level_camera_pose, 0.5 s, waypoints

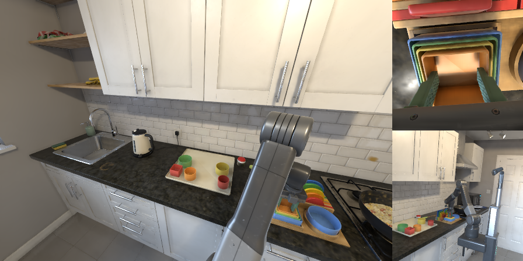R 456 626 456, 0 100 0, 94 0 -33, 56. Base. Camera 691, 0 40 92, 100 0 0
R614657364500600500594500467056 B500500500

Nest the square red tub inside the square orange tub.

R614657364500600500594500467030
